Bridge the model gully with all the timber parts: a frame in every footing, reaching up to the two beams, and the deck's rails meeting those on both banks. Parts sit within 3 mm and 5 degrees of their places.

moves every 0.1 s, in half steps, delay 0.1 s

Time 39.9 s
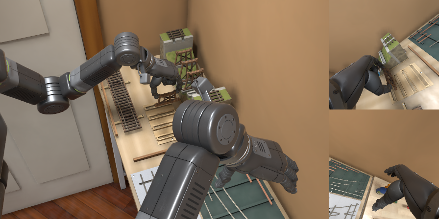C549 R537650339500600500599500516096t515488623i521606624m504606625r487607622l472604602e477630270 L499711453501600501405501468034t515486624i515419626m506456563r490459557l478459552e412709446

L574428525r500499499
L577450529501500496500
L574474525501500496500
L566498523502500494500
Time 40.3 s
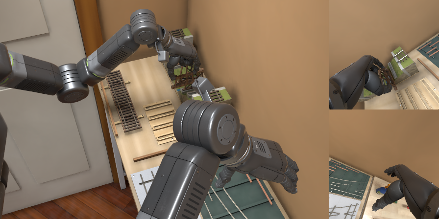C549 R537650339500600500599500516096t515488623i521606624m504606625r487607622l472604602e477629270 L513697458504600501405504468034t515486624i515419625m506455563r490458556l478458551e427698449

L551526518
L536550512501500496500
L521558507
L508550503
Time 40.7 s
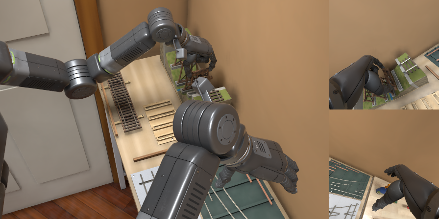C549 R537650339500600500599500516096t515488623i521606624m504606625r487607622l472604602e477629270 L524701462505600502405506468034t515486624i515419625m506455563r490458556l478458551e432695448

L500532500
L498514499501500498500
hold
hold
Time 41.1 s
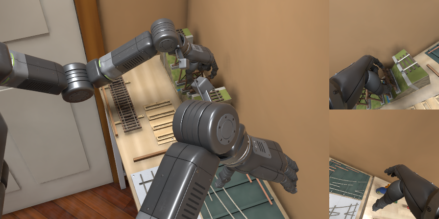C549 R537650339500600500599500516096t515488623i521606624m504606625r487607622l472604602e477629270 L526708462506600502406507468034t515486624i515419625m506455563r490458556l478458551e430697447

hold
L496500499501500498500
L496504501
L496508501501500498500
L498506499
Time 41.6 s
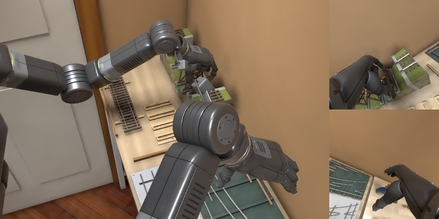C549 R537650339500600500599500516096t515488623i521606624m504606625r487607622l472604602e477629270 L526709462507600503406508468034t515486624i515419625m506455563r490458556l478458551e430698447

L498504499
hold
hold
hold
L496500499499500502500
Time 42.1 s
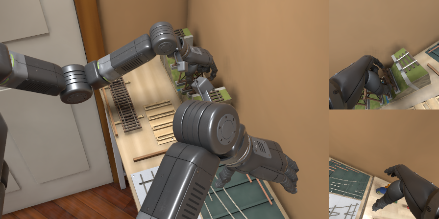C549 R537650339500600500599500516096t515488623i521606624m504606625r487607622l472604602e477629270 L526710463508600503406508468034t515486624i515419625m506455563r490458556l478458551e429698447

L494502498499500504500
L497502497498502506500
L501502498497502508500
L503502499497500508500
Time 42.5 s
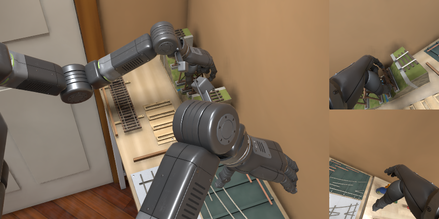C549 R537650339500600500599500516096t515488623i521606624m504606625r487607622l472604602e477629270 L525711462505600502405505469034t515486624i515419625m506455563r490458556l478458551e429698447

L503504499497500508500
L503502499498500506500
L502500501499500504500
hold
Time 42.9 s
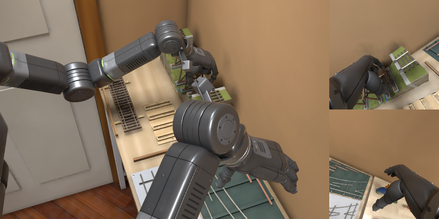C549 R537650339500600500599500516096t515488623i521606624m504606625r487607622l472604602e477629270 L526712462500600500405500468034t515486624i515419625m506455563r490458556l478458551e432696447

hold
Lt500482497r500499499
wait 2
L498500499t500491499i501509499
Lt501500500i500499500
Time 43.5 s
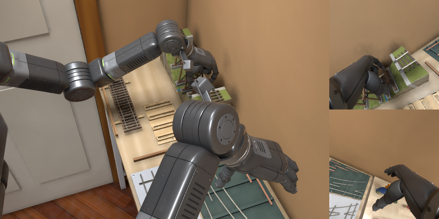C549 R537650339500600500599500516096t515488623i521606624m504606625r487607622l472604602e477629270 L526712462500600500405500468035t514487624i515419625m506455563r490457556l478458551e432696447

Lt500501500
L498498499t500501500i500499500
L498484499t500502500i500498500
L498466499t500502500i500497500
L492442497t500508500i500492500m500501504r500500503l500501502
L485434495t500513500i500488500m500502507r500501504l501502505
